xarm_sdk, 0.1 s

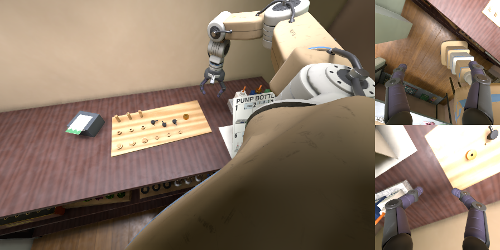R 357 -569 962, -1 -1 -100, 91 41 -1, 59, tips 0 -38 146, 0 38 146. L 355 311 1280, 0 0 -100, 0 -100 0, 126, tips 0 75 146, 0 -74 147. Base. Head -48 53. Camera 65 -57 1465, 40 -44 -80, -74 -67 0
right.set_servo_cartesian([356.7, -568.6, 962.5, -179.4, 0.1, 114.4])
right.set_gripper_position(400)
right.move_thumb(0.0, -38.3, 145.9)
right.move_index(0.0, 37.7, 146.4)
left.set_servo_cartesian([355.5, 310.8, 1279.9, -179.9, 0.1, 0.1])
left.set_gripper_position(850)
left.move_thumb(0.0, 74.5, 146.0)
left.move_index(0.0, -74.0, 146.6)
base.move(0.0, 0.0, 0.0)
head.move(-48.1, 53.3)

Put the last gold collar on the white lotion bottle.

right.set_servo_cartesian([384.7, -524.3, 946.7, -179.9, 0.0, 136.4])
right.set_gripper_position(401)
right.move_thumb(0.0, -38.5, 145.9)
right.move_index(0.0, 38.0, 146.4)
left.set_servo_cartesian([355.4, 310.9, 1279.9, -180.0, 0.1, 0.1])
base.move(0.2, 0.2, 0.0)
